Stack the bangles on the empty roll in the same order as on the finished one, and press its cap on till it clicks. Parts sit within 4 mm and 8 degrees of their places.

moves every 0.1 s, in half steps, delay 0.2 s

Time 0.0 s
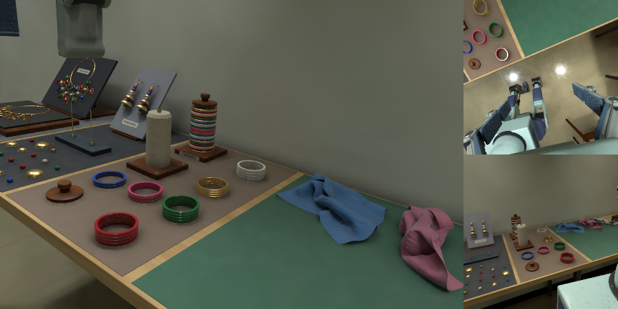C519 R463505322500600500574500432138e378409312

hold
B505500504
B518501513
B534502524
B545503531
B546503533
B540503529
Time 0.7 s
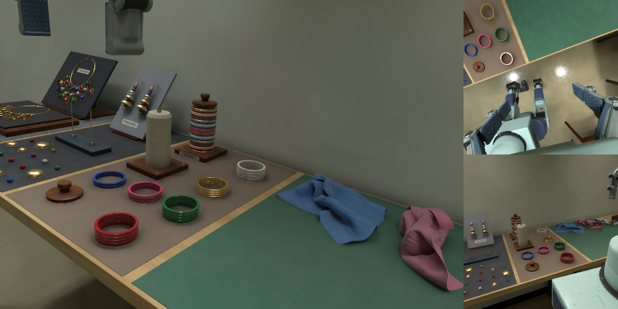C519 R468505334500600500577500436138e383409318

B525502518
hold
hold
hold
hold
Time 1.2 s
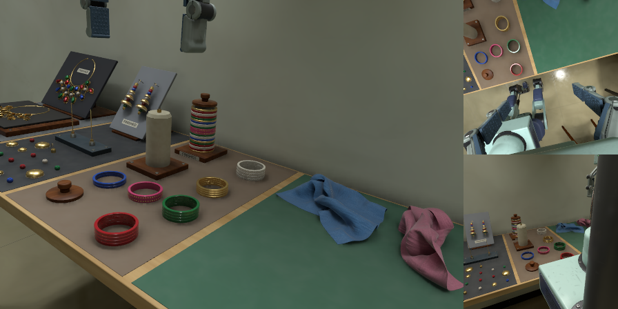C519 R475505352500600500581500442138e393409332

hold
hold
R503508510500500500460
R507518523500500500460
R512534545500500500460
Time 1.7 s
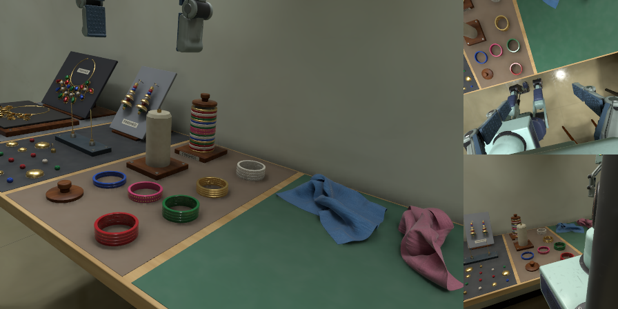C519 R475505351500600500581500441138e392409331

R516548562500500500460
R522558578
R523562586
R523566588502502499500
R523566586
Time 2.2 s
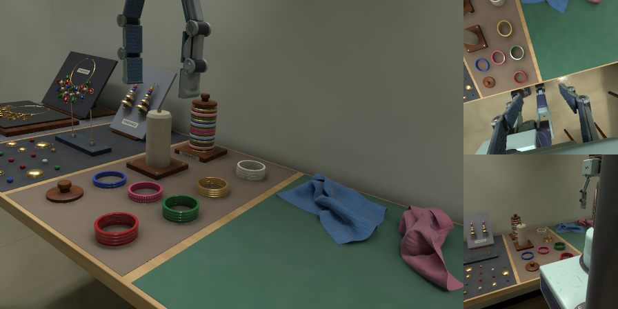C519 R479517367500600500581500441089e403409334

R524564587502502499500
R523564586
R523564588
R524564587
R524566587502502499500
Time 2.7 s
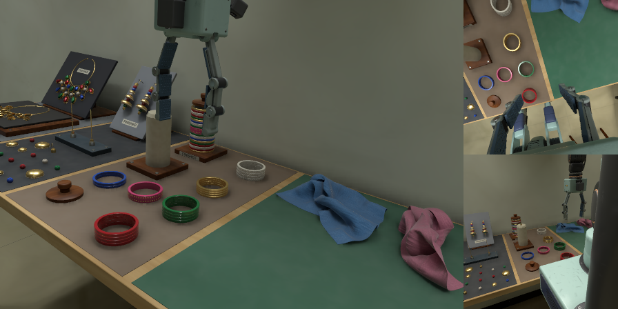C519 R484535390499600500580500440089e424415345

R524566587
R524564587
R524564587
R524566587
R523564586502502499500
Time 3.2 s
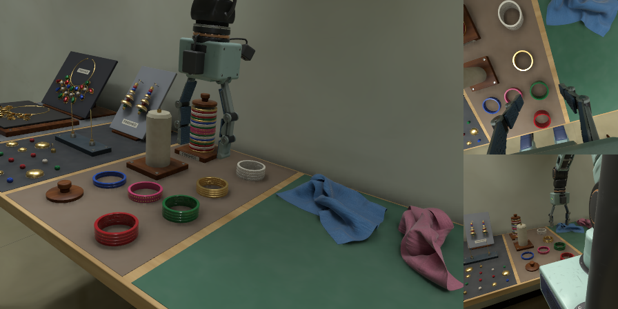C519 R490553414499600500580500439089e441427361

R521558577
R519548563
R514532541
R508518525
R505508512
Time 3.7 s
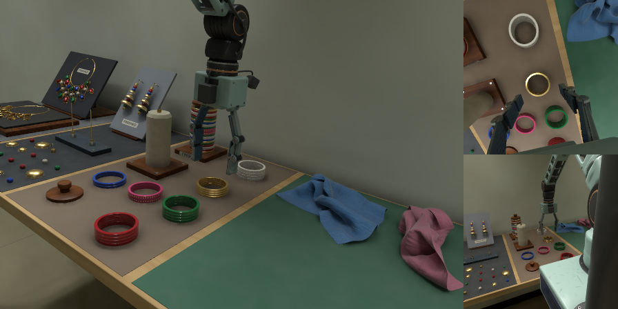C519 R495569434499600500579501439089e451445377

hold
R501500502
hold
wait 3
R497514497
R495528497
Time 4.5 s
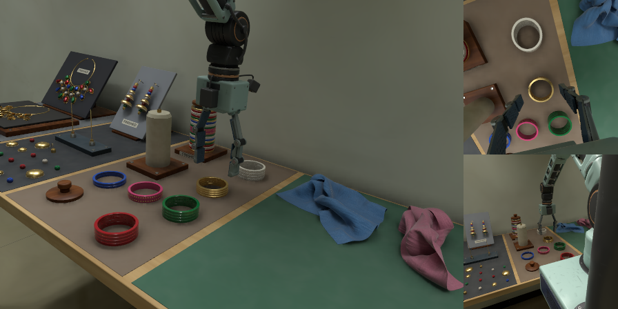C519 R496570436500600500579500439089e452448380

R496538498
R497536500499500498500
R499528498
R500516500
R502508499
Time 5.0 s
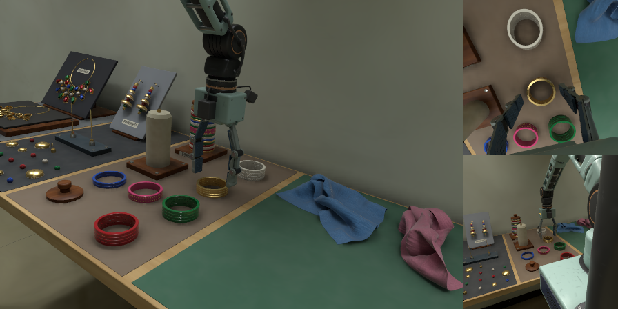C519 R495577436500600500579500439089e453451382

hold
R500500500
hold
R500500500500500500479
R500500500
hold
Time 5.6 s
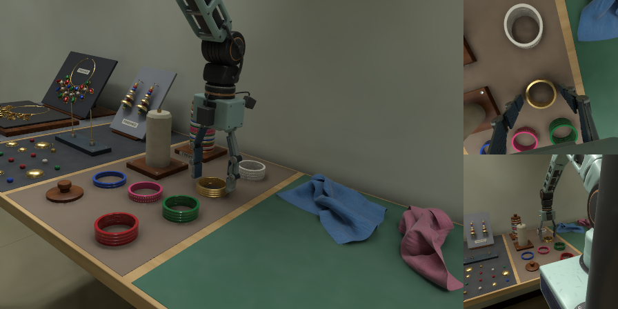C519 R495580436500600500579500439089e453452382

hold
hold
hold
R500498500500500500494
R498488501
R497474503
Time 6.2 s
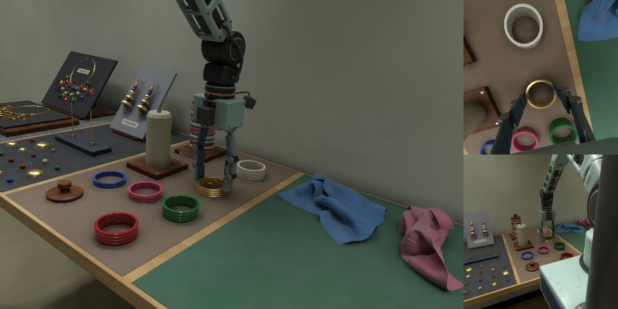C519 R495580436500600500579500439072e453452382

R491452505
R483432511
R473418521
R464412528
R456412535
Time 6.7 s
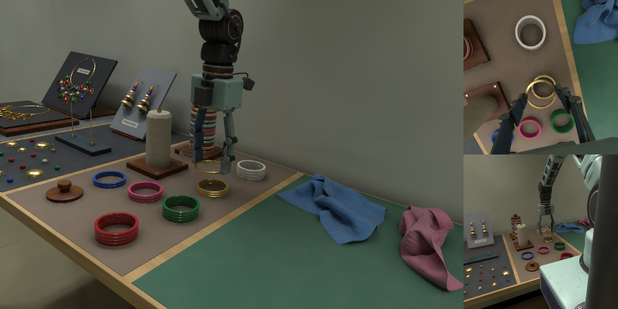C519 R492568438501600500579500439071e450447380

R450420537
R441430545
R435440550e468482506
R429452555
R427470557
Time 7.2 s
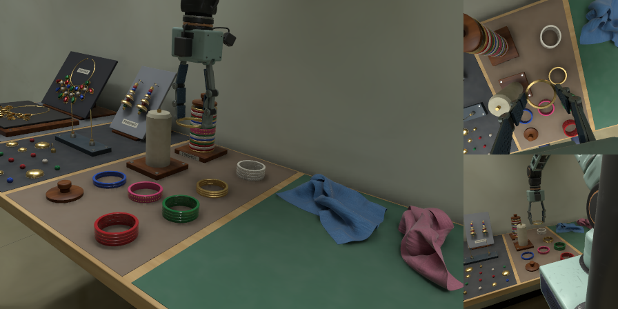C519 R479546448500600500579500439071e439437380

R433486554
R445498544
R465504527
R479506515
R491504508
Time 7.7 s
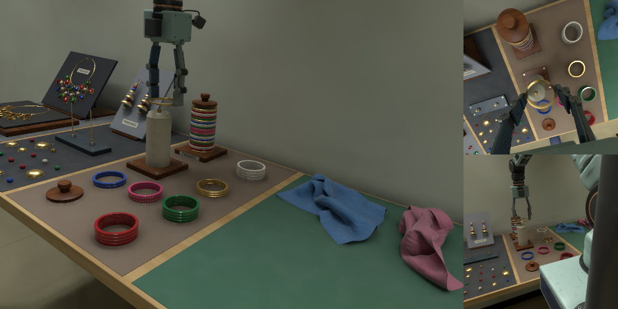C519 R462541461500600499579499439071e431436385

R495502504
hold
hold
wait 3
R499510498
R496522495
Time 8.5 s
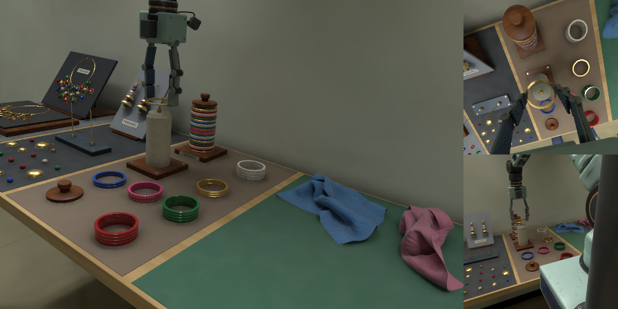C519 R460541463500600500579500439071e430437387

R498530494
R500532497
R500538500
R498542501
R500554500
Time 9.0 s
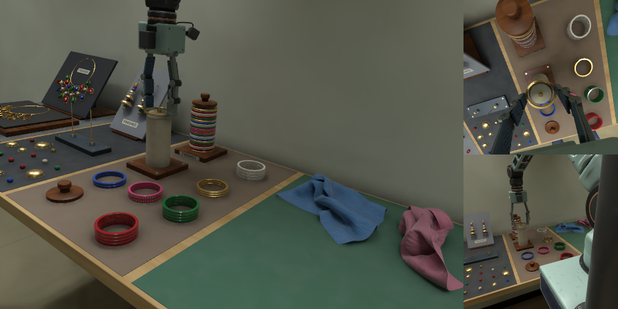C519 R459548462500600500579500439071e431438387

R501564502
R501572502
R500570500
R500566500
R500560500
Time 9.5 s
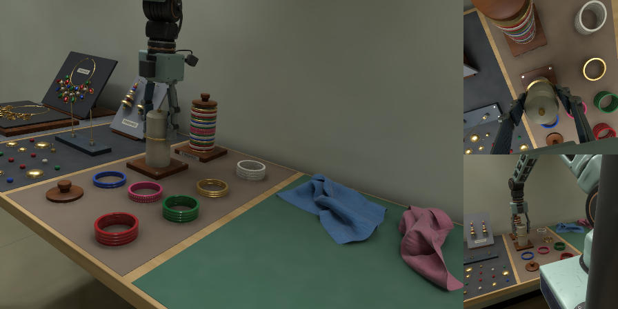C519 R459564462500600499579500439071e433445392

R500548500
R500536500
R500524500
R498516501
hold
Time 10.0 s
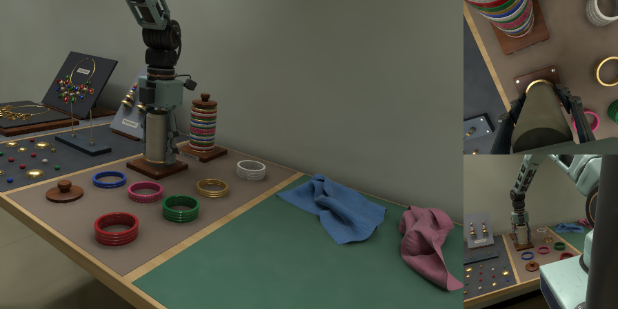C519 R459578462500600499579500439071e435452397

R500502500
R500500500500500500500
hold
R500500500500500500518
hold
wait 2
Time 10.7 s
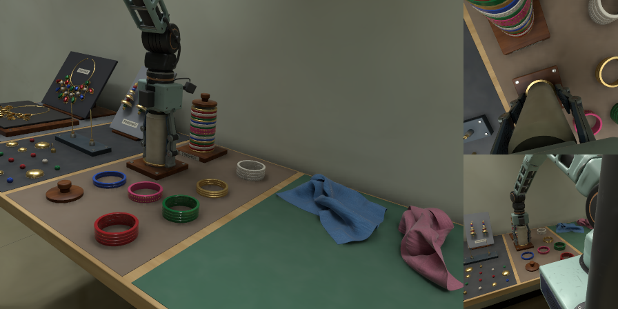C519 R459579462500600500579500439073e436453397

hold
R495494491
R487486479
R482476457
R478470434
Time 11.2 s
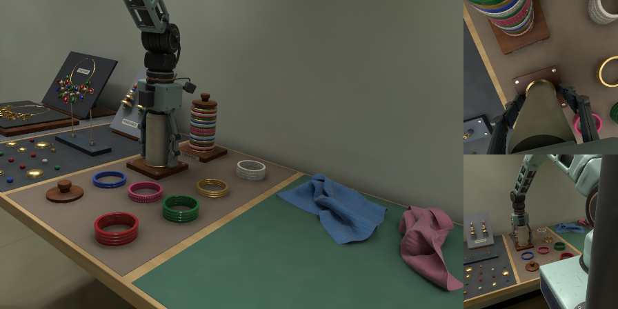C519 R459579461500600500579500439090e435452397

R481470413
R485474400
R493480396
R496486393
R500490395
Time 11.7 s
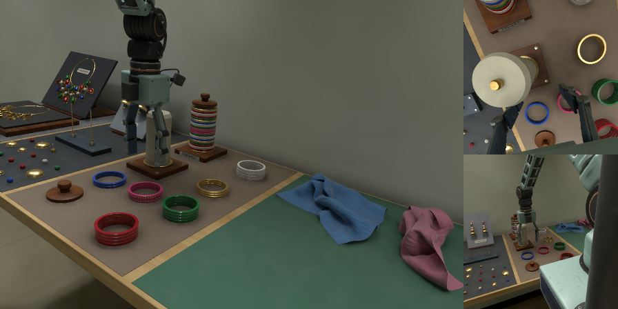C519 R454572443501600501579500439089e432437385

R504494394
R506498393
R507500394
R510504394
R510510397
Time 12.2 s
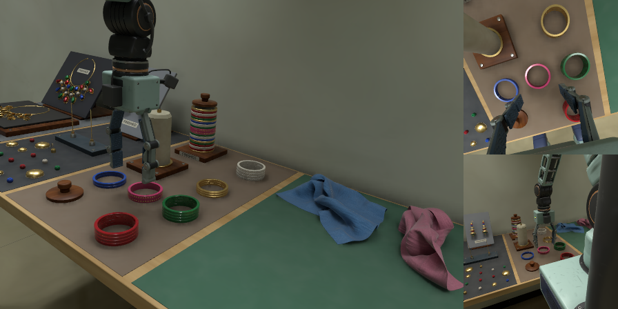C519 R455569414501600501579500439089e431425369

R509514408
R506516424
R505512451
R504510473
R501506489
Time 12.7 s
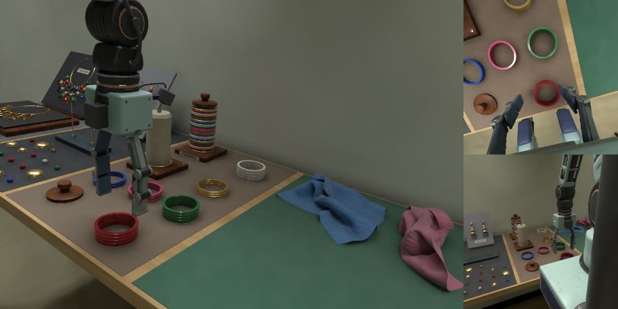C519 R457572388500600501579500439089e433421358

R500504494
hold
hold
hold
hold
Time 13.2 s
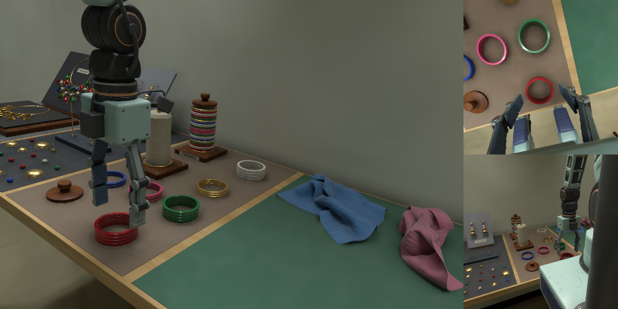C519 R458573384500600500579500439089e434422357

hold
R498508501
R497516503
R497520503
R498520501
R500516500
R500510500
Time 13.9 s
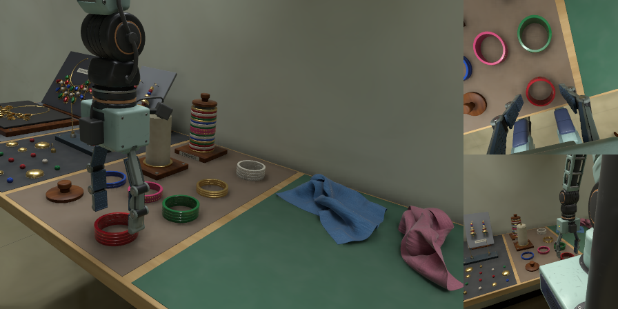C519 R457576385500600500579500439090e435423360

R501504502
hold
R500500500
hold
R500500500500500500478
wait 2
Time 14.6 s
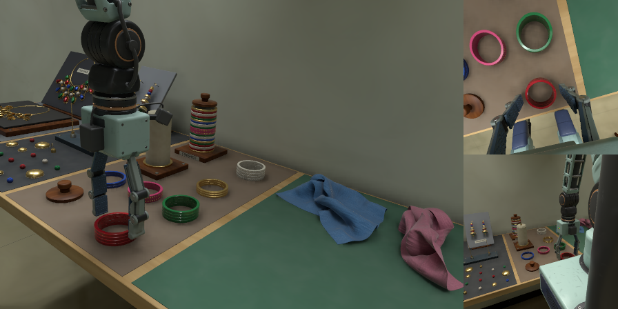C519 R457578385500600500579500439090e437425362

hold
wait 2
R500498500500500500496
R498488501
R499476508
R501460526e480482480
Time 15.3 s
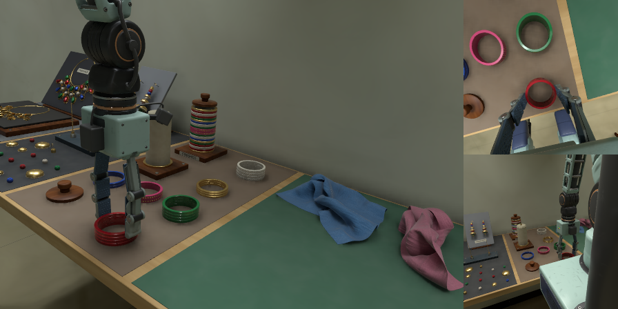C519 R457578385500600500579500439070e437425361

R502448548e474482482
R502440567
R502440580
R503440584
R504442588
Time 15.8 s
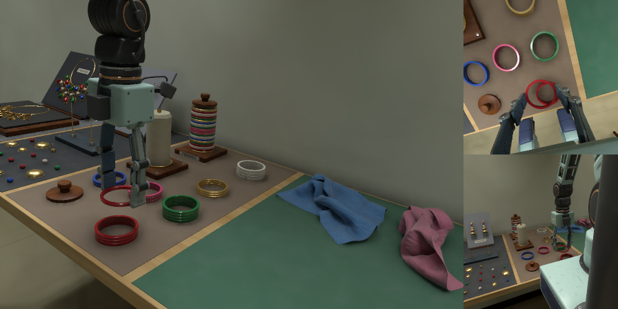C519 R457567394501600500579499439070e430420358

R503446590
R504450591
R504452594
R502456595
R502462595
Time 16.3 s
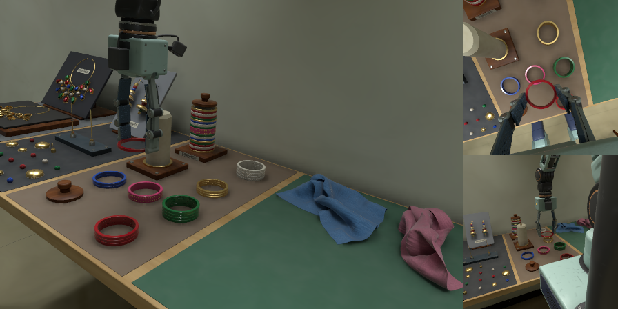C519 R458552418500600499579499439070e426420362

R505464598
R505472601
R505482598
R503496587
R503506574
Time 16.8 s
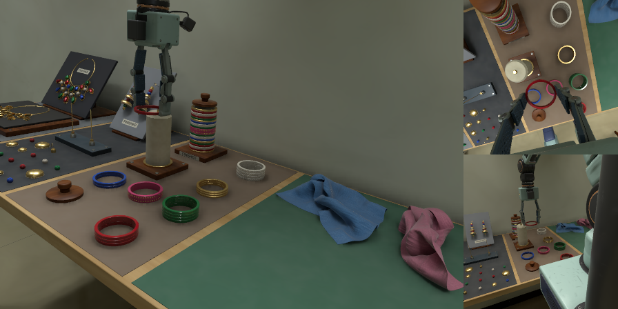C519 R459541445500600499579500439070e429427374

R502510548
R502508527
R502506512
R501504504
hold
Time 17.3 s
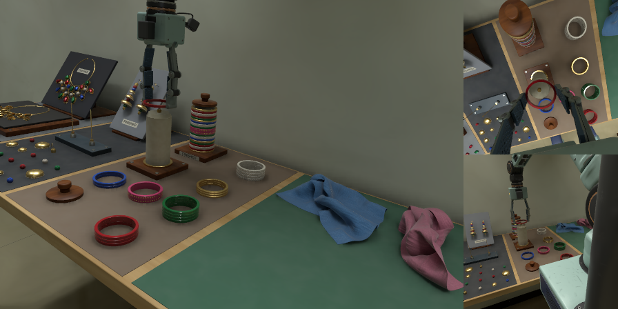C519 R459542461500600499579500439070e431436385

R500500500
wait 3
R500512500
R500524500
R500534500
R501536502
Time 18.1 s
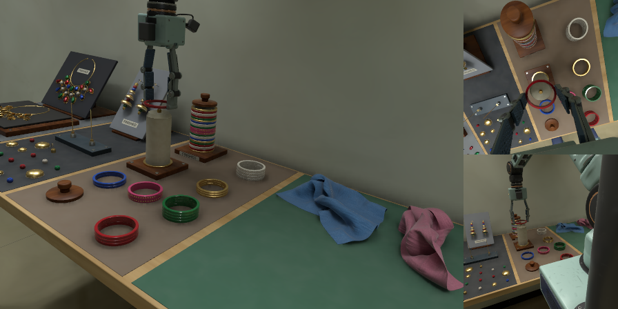C519 R459543462500600500579500439070e431437386

R501548502
R500558500
R500568500
R498574501
R500574503
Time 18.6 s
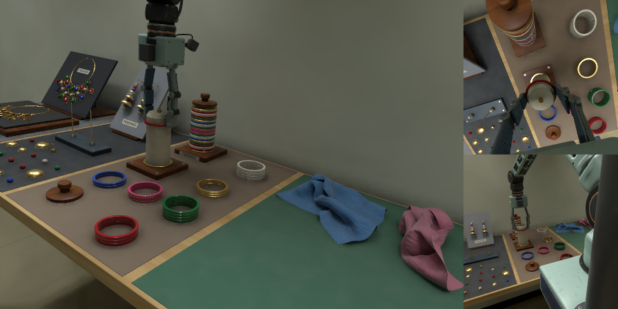C519 R459555462500600500579500439070e433441389

R501568502
R500556500
R500544500
R500530500
R501518502
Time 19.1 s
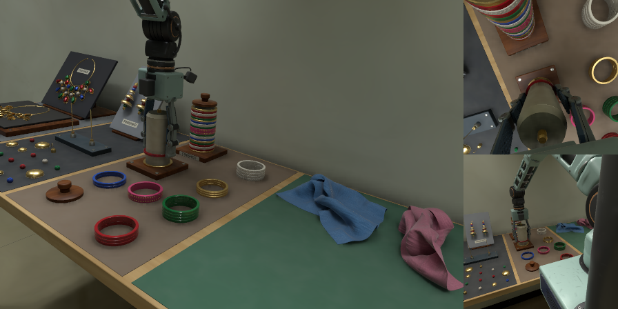C519 R459574462500600500579500439070e436450395

hold
hold
hold
R500500500500500500519
hold
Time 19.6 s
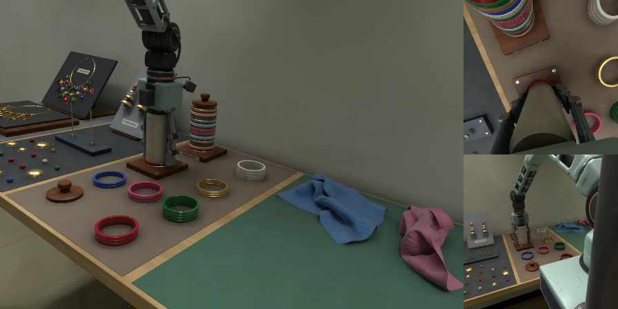C519 R459578462500600500579500439070e437453397

hold
hold
hold
hold
R503496503
R509488511
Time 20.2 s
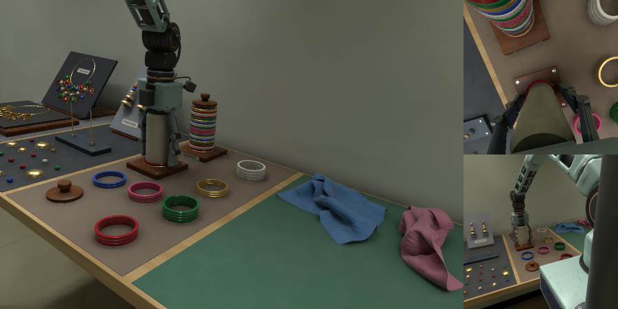C519 R459579462500600500579500439089e437453397

R519480523
R529470533502500499500
R546466532503500497500
R569468523505500496500
R590478507505500496500
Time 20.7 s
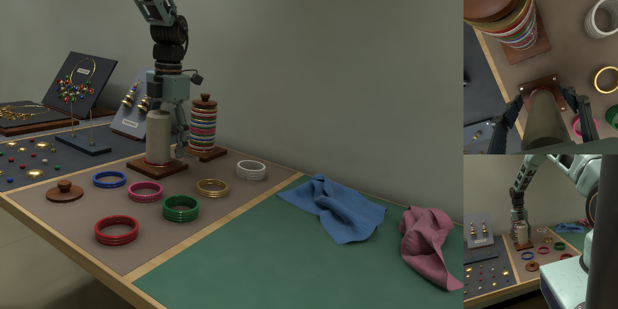C519 R464573468501600500579500439089e437454397

R604482498507500496500
R606488491507500496500
R609492486508500494500
R608500485508500494500
R605502484508500494500
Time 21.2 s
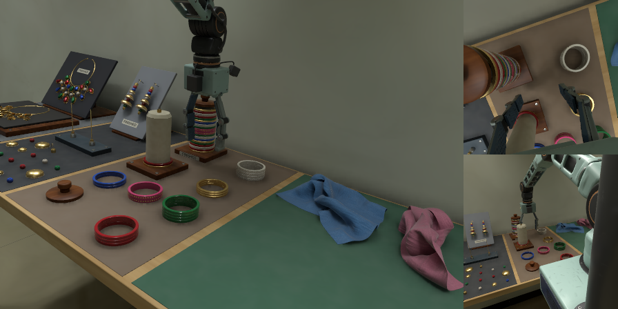C519 R490568468504600506579500439089e446460395

R596508484
R585512486505500496500
R564516492
R537512497
R518508500
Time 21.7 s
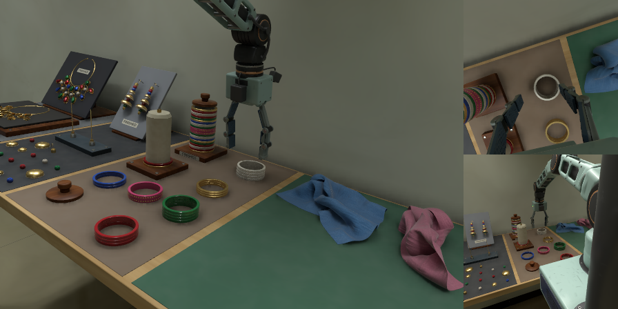C519 R515570464507599511579501439089e457472391

R508504501
R504502499
hold
hold
hold
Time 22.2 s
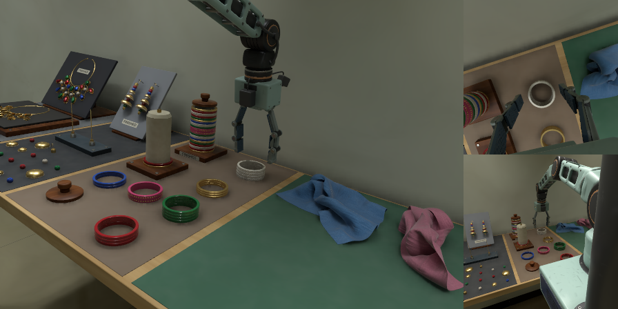C519 R519572464508599511579500439089e459477392

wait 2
R495506497
R489512491
R492522491
R496526495
R499526498
